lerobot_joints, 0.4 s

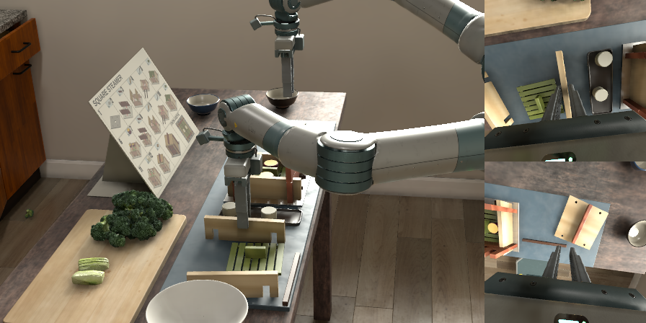R joints 116 42 -110 91 -71 88 45, 645 -286 164, 0 0 -100, 0 -100 0, 22. L joints 98 41 -98 90 96 -88 -131, 663 261 65, 0 0 -100, 0 -100 0, 18. Torso joints 624. Base. Camera 303 1793 976, 20 -88 -44, -98 -20 -5
{"right_j1.pos": 115.8, "right_j2.pos": 41.9, "right_j3.pos": -109.9, "right_j4.pos": 90.7, "right_j5.pos": -71.3, "right_j6.pos": 87.9, "right_j7.pos": 44.9, "right_grip.pos": 17, "left_j1.pos": 98.5, "left_j2.pos": 40.6, "left_j3.pos": -97.8, "left_j4.pos": 90.3, "left_j5.pos": 96.1, "left_j6.pos": -87.7, "left_j7.pos": -130.6, "left_grip.pos": 14, "t1.pos": 624.3, "forward.pos": 0.0, "left.pos": 0.0, "turn_left.pos": 0.0}

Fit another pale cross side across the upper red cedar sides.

{"right_j1.pos": 115.8, "right_j2.pos": 41.9, "right_j3.pos": -109.9, "right_j4.pos": 90.8, "right_j5.pos": -71.3, "right_j6.pos": 87.9, "right_j7.pos": 45.0, "right_grip.pos": 17, "left_j1.pos": 95.6, "left_j2.pos": 40.7, "left_j3.pos": -98.2, "left_j4.pos": 90.7, "left_j5.pos": 93.8, "left_j6.pos": -85.3, "left_j7.pos": -130.2, "left_grip.pos": 14, "t1.pos": 624.3, "forward.pos": 0.0, "left.pos": -0.1, "turn_left.pos": 0.0}
